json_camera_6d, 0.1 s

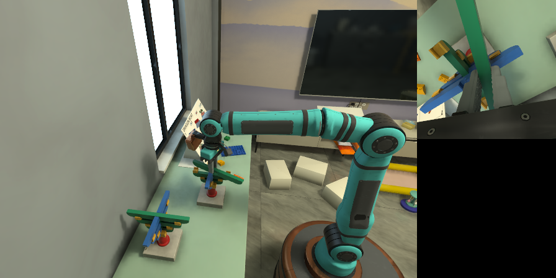R 18 127 964, 2 83 56, -54 48 -69, 15. Camera 1639, -2 -83 -56
{"arm": {"position": [0.018, 0.127, 0.964], "rotation": [0.840, 0.291, -0.459, -0.543, 0.478, -0.691], "gripper": 0.015}}

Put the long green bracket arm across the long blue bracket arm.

{"arm": {"position": [0.004, 0.108, 0.996], "rotation": [0.931, 0.189, -0.312, -0.365, 0.527, -0.768], "gripper": 0.008}}
